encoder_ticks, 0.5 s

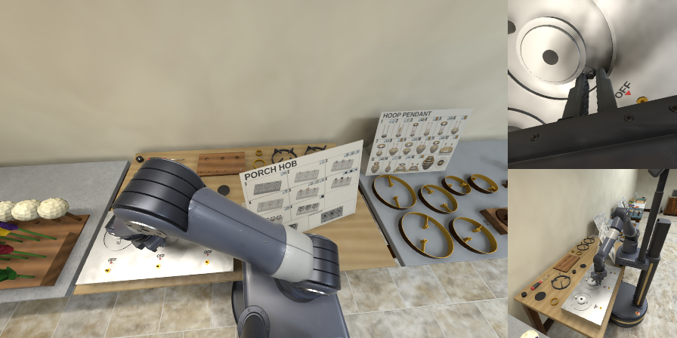R joints -74 55 76 0 49 115, 205 494 79, 0 -1 -100, -67 -75 1, 12. Torso joints 581. Base. Camera 13 149 778, 59 -5 -81, -9 -100 0
1210,2678,2912,2047,2607,3361,12,581,0,0,2048

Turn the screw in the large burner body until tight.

1212,2668,2934,2052,2591,2602,12,582,0,0,2048
